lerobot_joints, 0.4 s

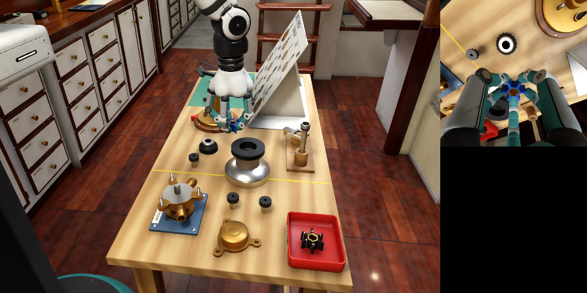R joints -35 52 92 0 36 25, 533 335 104, 1 1 -100, 98 18 1, 35, tips 0 -26 146, 25 -8 147, 17 23 146, -12 17 146, -26 -8 146. Torso joints 864. Base. Camera 685 -391 529, -20 80 -56, 97 23 -2
{"j1.pos": -35.2, "j2.pos": 51.9, "j3.pos": 91.5, "j4.pos": 0.2, "j5.pos": 35.8, "j6.pos": 24.8, "grip.pos": 22, "thumb_x.pos": 0.0, "thumb_y.pos": -26.4, "thumb_z.pos": 146.2, "index_x.pos": 25.3, "index_y.pos": -8.3, "index_z.pos": 146.8, "middle_x.pos": 17.0, "middle_y.pos": 23.3, "middle_z.pos": 145.9, "ring_x.pos": -12.2, "ring_y.pos": 16.5, "ring_z.pos": 146.0, "little_x.pos": -26.4, "little_y.pos": -8.4, "little_z.pos": 146.2, "t1.pos": 864.3, "forward.pos": 0.0, "left.pos": 0.0, "turn_left.pos": 0.0}

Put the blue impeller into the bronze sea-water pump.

{"j1.pos": -28.6, "j2.pos": 43.3, "j3.pos": 106.7, "j4.pos": 0.1, "j5.pos": 29.7, "j6.pos": 28.3, "grip.pos": 13, "thumb_x.pos": 0.0, "thumb_y.pos": -21.7, "thumb_z.pos": 144.4, "index_x.pos": 16.5, "index_y.pos": -5.2, "index_z.pos": 143.2, "middle_x.pos": 14.6, "middle_y.pos": 16.6, "middle_z.pos": 143.6, "ring_x.pos": -8.7, "ring_y.pos": 12.1, "ring_z.pos": 144.0, "little_x.pos": -19.9, "little_y.pos": -7.7, "little_z.pos": 143.7, "t1.pos": 864.2, "forward.pos": -0.2, "left.pos": 0.0, "turn_left.pos": 0.0}
